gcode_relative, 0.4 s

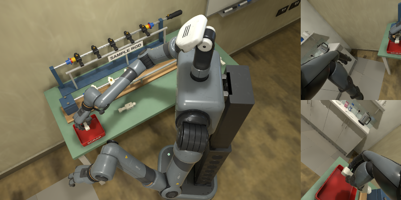R 615 2 150, 0 0 -100, 78 63 0, 13, tips 16 31 123, 25 62 124, 6 59 124, -13 42 56. L 469 336 371, 0 0 -100, -100 0 0, 96, tips 17 13 122, 29 -106 123, 6 -107 125, -18 -107 121. Base. Camera 159 590 1390, 7 -53 -85, -100 -7 -4

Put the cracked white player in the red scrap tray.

T1 G91 G1 X4.3 Y0.7 Z-75.2 A0.0 B0.0 C-0.5 S0.2
